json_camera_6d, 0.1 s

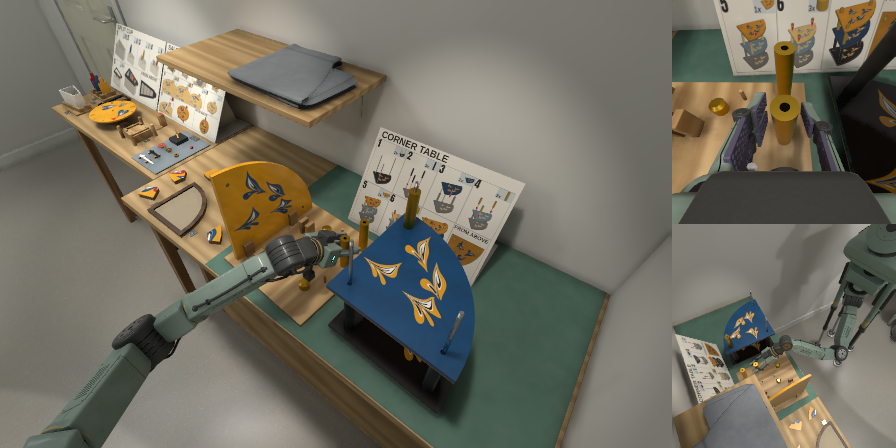R 30 57 976, 56 -4 83, 74 48 -48, 44. Base. Camera 1604, 0 -70 -71
{"arm": {"position": [0.030, 0.057, 0.976], "rotation": [0.376, -0.877, -0.298, 0.736, 0.478, -0.479], "gripper": 0.044}, "base": [0.000, 0.000, 0.000]}

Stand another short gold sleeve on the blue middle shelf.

{"arm": {"position": [0.030, 0.058, 0.976], "rotation": [0.375, -0.877, -0.299, 0.736, 0.478, -0.479], "gripper": 0.004}, "base": [0.000, 0.000, 0.000]}
